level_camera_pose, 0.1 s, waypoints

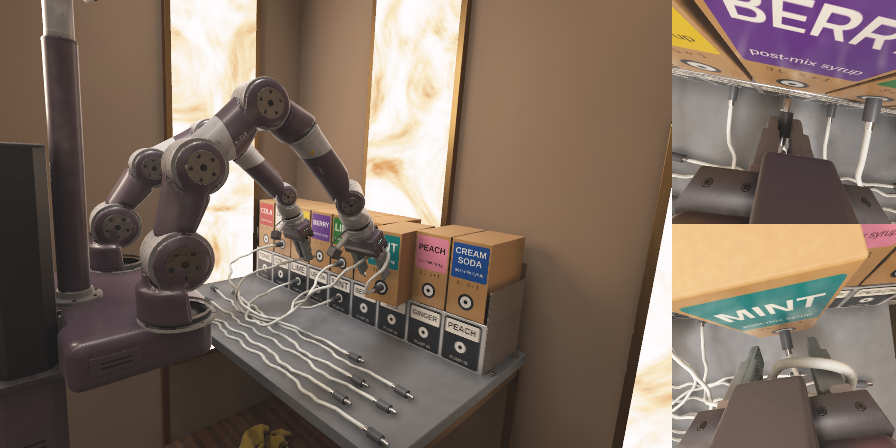R 108 270 950, 34 84 41, 77 0 -64, 56. L -83 315 1240, 30 91 29, 69 0 -72, 16. Base. Camera 488, 1 16 99, 100 -5 0
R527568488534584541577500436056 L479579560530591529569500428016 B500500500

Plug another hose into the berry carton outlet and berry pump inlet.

R531568494533585541577500437056 L479579560530591529569500428000
